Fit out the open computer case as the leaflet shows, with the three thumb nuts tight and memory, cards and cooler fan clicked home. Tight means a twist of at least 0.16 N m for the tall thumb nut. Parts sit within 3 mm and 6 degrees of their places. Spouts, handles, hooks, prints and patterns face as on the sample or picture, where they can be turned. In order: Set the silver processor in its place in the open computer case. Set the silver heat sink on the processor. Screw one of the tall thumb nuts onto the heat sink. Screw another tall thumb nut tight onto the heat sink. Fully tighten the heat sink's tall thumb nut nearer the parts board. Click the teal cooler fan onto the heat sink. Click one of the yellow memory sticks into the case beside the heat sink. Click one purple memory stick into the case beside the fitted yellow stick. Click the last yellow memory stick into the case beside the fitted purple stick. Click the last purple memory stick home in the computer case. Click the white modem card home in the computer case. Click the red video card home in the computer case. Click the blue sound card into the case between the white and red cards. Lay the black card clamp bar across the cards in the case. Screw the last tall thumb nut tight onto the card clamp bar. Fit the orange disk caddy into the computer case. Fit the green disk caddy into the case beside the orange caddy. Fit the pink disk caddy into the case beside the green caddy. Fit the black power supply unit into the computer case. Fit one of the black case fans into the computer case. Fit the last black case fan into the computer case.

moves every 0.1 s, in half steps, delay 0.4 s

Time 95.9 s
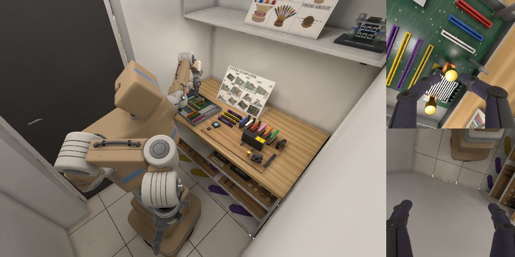C544 R481642294500600500554500584126t500426646i500574647e431583315 L502716578499599512512489599030t500523646i500477646e485615521

L496496499501394490500
L496498499502396488500
L498498499502394488500
L498496499500396487500
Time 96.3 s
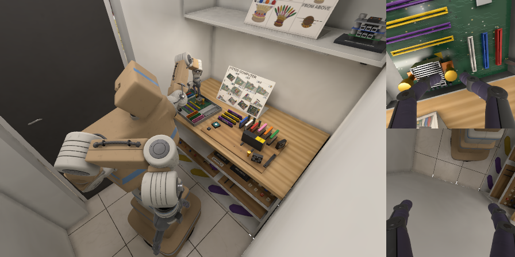C544 R481642294500600500554500584126t500426646i500574647e431583315 L502716578499599511436490577030t500523646i500477646e481619523

L498496499500394487500
L496500499502394488500
L497510497502396488500
L496516499501402490500
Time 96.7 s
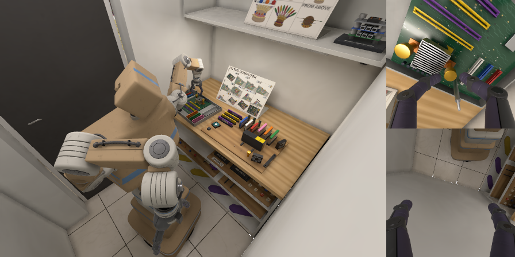C544 R481642294500600500554500584126t500426646i500574647e431583315 L502716578499599511400498509030t500523646i500477646e477623525

L498512499500440494500
L498504499501478498500
hold
hold
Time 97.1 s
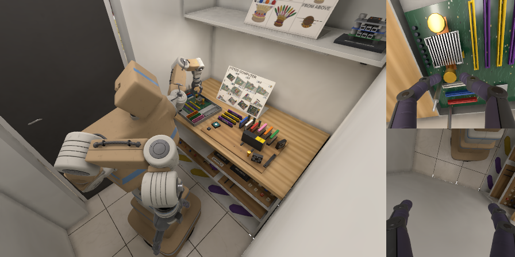C544 R481642294500600500554500584126t500426646i500574647e431583315 L502718578499599511423506437030t500523646i500476646e475629526

Lt500495500i500504500
hold
L498496499t500495500i500504500
Lt500495500i500504500
Lt500495500i500504500
